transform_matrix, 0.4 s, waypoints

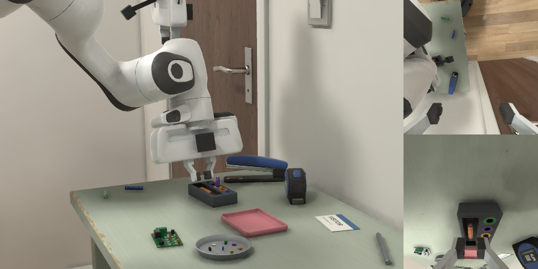R 633 5 851, 6 -29 -95, 98 20 0, 16. L 619 203 1119, 0 0 -100, 0 100 0, 80. Camera 275 -1311 1217, 26 94 -20, 96 -27 -3
right matrix: -0.193 0.979 0.060 0.633 0.935 0.202 -0.291 0.005 -0.297 0.000 -0.955 0.851; gripper: 0.016
left matrix: -1.000 0.000 0.000 0.619 0.000 1.000 0.000 0.203 0.000 0.000 -1.000 1.119; gripper: 0.080

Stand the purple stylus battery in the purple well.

right matrix: -0.203 0.979 0.026 0.648 0.971 0.205 -0.125 -0.003 -0.127 0.000 -0.992 0.872; gripper: 0.024
left matrix: -1.000 0.000 0.000 0.618 0.000 1.000 0.000 0.203 0.000 0.000 -1.000 1.120
